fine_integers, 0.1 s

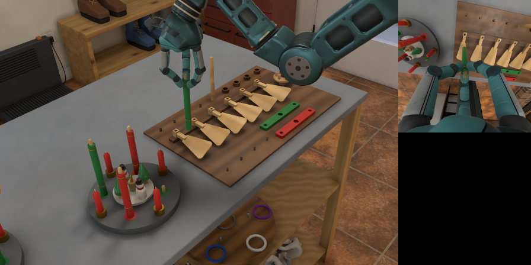R 467 301 202, 0 0 -100, -11 -99 0, 9, tips 0 -11 152, 11 6 152, -12 7 152. Base. Camera -298 685 690, 70 -38 -60, -51 -86 -5
46705,30148,20218,-31364,1736,-25,899,0,-1139,15153,1121,647,15204,-1218,703,15200,0,0,0

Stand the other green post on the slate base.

42876,33559,20108,-31372,1600,-25,2059,0,1256,13554,-1915,-1116,12678,1834,-1069,12668,-4,0,4
